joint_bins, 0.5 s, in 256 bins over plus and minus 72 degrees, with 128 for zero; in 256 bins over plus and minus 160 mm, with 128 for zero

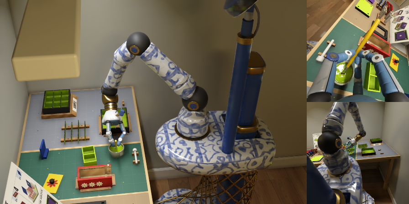R joints 19 40 -9 118 55 71 -71, 413 25 100, -2 82 -57, 100 2 -2, 4, tips 0 -16 147, 6 4 146, -6 4 146. Torso joints 535. Base. Camera 423 1366 1331, -11 -79 -60, -99 13 1

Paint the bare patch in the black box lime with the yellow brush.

127 128 129 129 129 127 128 0 128 128 128 128 128 128 128 128 128 128 128 128 128
